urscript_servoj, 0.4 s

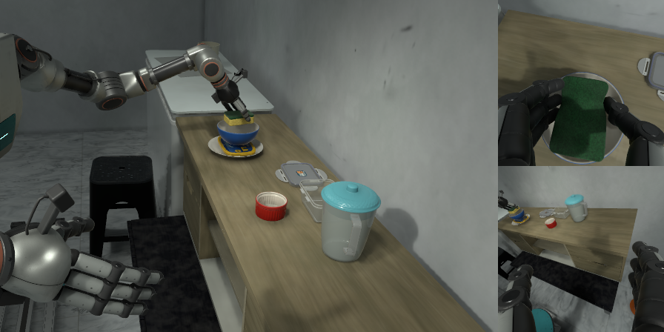R joints 15 56 21 100 -75 82 -121, 525 -415 328, 57 70 -43, 72 -68 -15, 126, tips 0 -75 145, 23 74 147, 0 74 147, -23 74 147. L joints 33 56 1 74 -146 79 -78, 639 702 142, 48 37 -79, 51 -85 -9, 52, tips 0 37 145, 23 -30 146, 0 -32 146, -23 -34 147. Torso joints 698. Base. Camera 699 -920 717, -1 90 -43, 100 5 7
servoj([0.2643, 0.9827, 0.3645, 1.7375, -1.3176, 1.4266, -2.1154]) # right
rq_move(0) # right
set_thumb([0.000, -0.075, 0.145]) # right
set_index([0.023, 0.074, 0.147]) # right
set_middle([0.000, 0.074, 0.147]) # right
set_ring([-0.023, 0.074, 0.147]) # right
servoj([0.5750, 0.9707, 0.0223, 1.2858, -2.5399, 1.3731, -1.3564]) # left
rq_move(150) # left
set_thumb([0.000, 0.037, 0.145]) # left
set_index([0.023, -0.030, 0.146]) # left
set_middle([0.000, -0.032, 0.146]) # left
set_ring([-0.023, -0.034, 0.147]) # left
set_torso([0.698])
set_base([0.000, 0.000, 0.0000])

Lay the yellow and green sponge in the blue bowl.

servoj([0.5329, 0.9597, 0.0182, 1.2697, -2.5408, 1.3171, -1.3463]) # left
rq_move(180) # left
set_thumb([0.000, 0.035, 0.145]) # left
set_middle([0.000, -0.030, 0.146]) # left
set_ring([-0.023, -0.032, 0.147]) # left
set_base([0.000, 0.000, 0.0001])
